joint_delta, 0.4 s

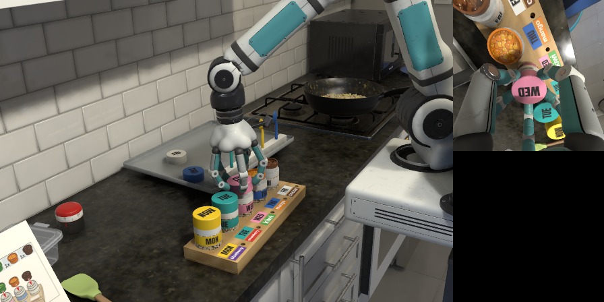R joints -32 12 119 0 54 -69, 415 229 112, -7 -4 -100, -19 98 -3, 52, tips 0 -35 146, 35 -11 146, 21 28 146, -19 26 146, -31 -10 145. Torso joints 701. Base. Camera -153 1090 616, 53 -76 -38, -83 -56 -4

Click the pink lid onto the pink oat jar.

R502476546504430495486t500512495i483507494m490485494r512485492l515506493 B500500500
